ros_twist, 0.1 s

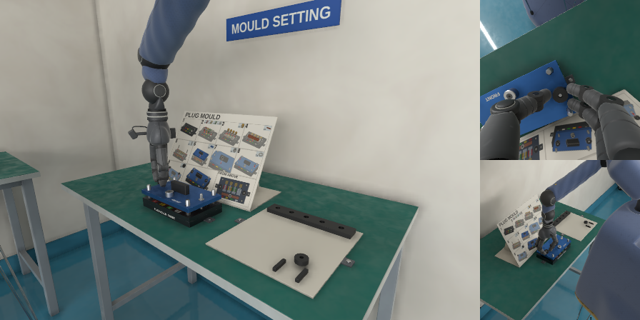R 604 -19 864, -1 0 -100, 18 98 0, 28, tips 0 -27 177, 15 21 178, -15 25 178. Base. Camera 378 -854 1136, 51 82 -26, 85 -53 -1

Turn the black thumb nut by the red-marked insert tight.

twist: {linear: {x: 0.005, y: 0.001, z: 0.001}, angular: {x: 0.01, y: 0.02, z: 1.83}}
gripper: {position: 0.029}
thumb: {thumb_x: 0.000, thumb_y: 0.000, thumb_z: 0.000}
index: {index_x: 0.000, index_y: 0.012, index_z: 0.000}
middle: {middle_x: 0.000, middle_y: 0.000, middle_z: 0.000}
cmd_vel: {linear: {x: 0.000, y: 0.000}, angular: {z: 0.00}}
